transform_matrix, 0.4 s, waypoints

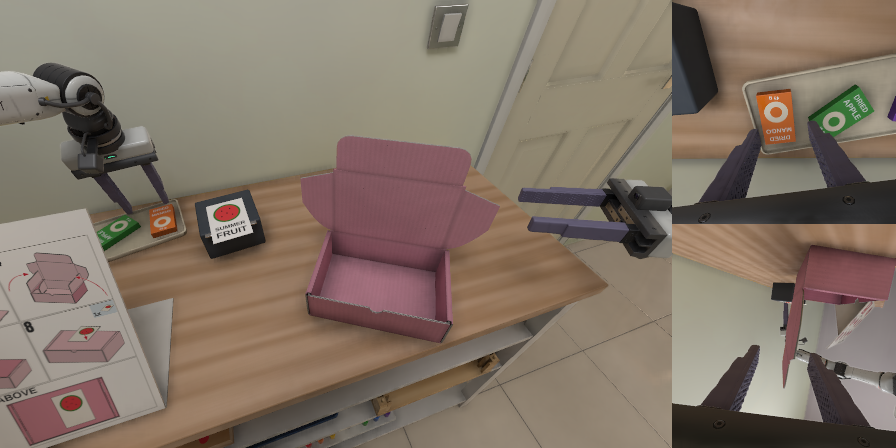R 543 -273 176, 12 99 -9, -99 12 0, 62. L 599 465 81, 18 12 -98, -55 83 0, 61. Base. Head 6 45. Camera 152 8 500, 71 7 -70, 10 -99 0
right matrix: -0.014 -0.993 0.116 0.543 -0.093 0.117 0.989 -0.273 -0.996 0.003 -0.094 0.176; gripper: 0.062
left matrix: -0.812 -0.554 0.181 0.599 -0.541 0.832 0.122 0.465 -0.218 0.001 -0.976 0.081; gripper: 0.061
base: 0.000 0.000 0.000
head: 0.100 0.781

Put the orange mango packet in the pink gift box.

right matrix: -0.015 -0.992 0.128 0.543 -0.087 0.129 0.988 -0.273 -0.996 0.003 -0.088 0.176
left matrix: -0.827 -0.525 0.202 0.605 -0.510 0.851 0.125 0.458 -0.237 0.001 -0.971 0.066
